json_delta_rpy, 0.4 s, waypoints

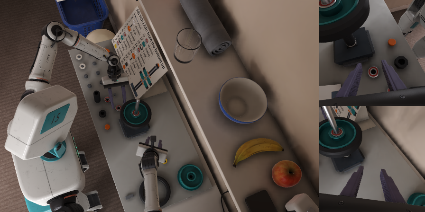R 491 -40 175, 37 49 -79, 80 -60 0, 46. L 413 238 69, -9 -61 -79, -99 14 0, 53. Base. Camera 186 -373 1586, 26 32 -91, 92 -38 13

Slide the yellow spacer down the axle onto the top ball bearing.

{"right": {"position": {"x": 46.1, "y": -82.2, "z": -107.5}, "rotation": {"roll": -0.1, "pitch": -0.1, "yaw": -3.2}}, "left": {"position": {"x": 0.0, "y": -0.1, "z": -0.1}}, "base": {"forward": -0.1, "left": 0.0, "turn_left": 0.0}}
